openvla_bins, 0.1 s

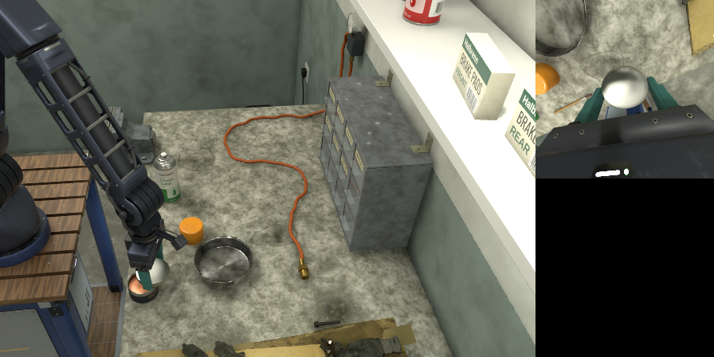R -266 213 1158, -2 75 66, -13 65 -75, 76. Camera 1028, 3 -75 -66

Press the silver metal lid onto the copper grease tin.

127 129 129 128 128 128 153
